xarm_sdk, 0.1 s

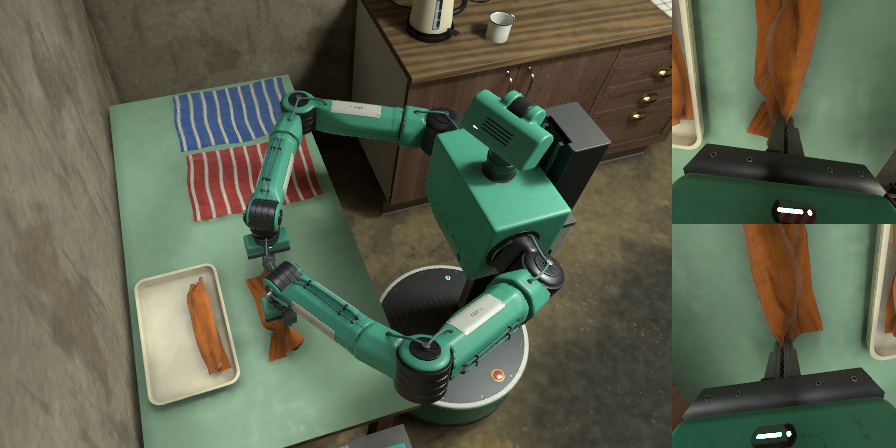R 616 -95 861, 2 2 -100, 100 -1 2, 3. L 615 87 866, 1 -5 -100, -100 0 -1, 3. Base. Camera 721 729 2139, -20 -56 -80, -95 31 2
right.set_servo_cartesian([616.1, -95.3, 861.5, 178.9, -1.3, 89.5])
right.set_gripper_position(21)
left.set_servo_cartesian([614.7, 86.9, 866.1, -179.5, -2.7, -89.9])
left.set_gripper_position(20)
base.move(0.0, 0.0, 0.0)

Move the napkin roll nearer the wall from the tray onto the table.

right.set_servo_cartesian([594.6, -95.3, 848.5, 179.6, -1.3, 89.4])
right.set_gripper_position(9)
left.set_servo_cartesian([593.2, 86.9, 853.1, -180.1, -2.7, -89.9])
left.set_gripper_position(7)
base.move(-0.1, 0.1, 0.0)
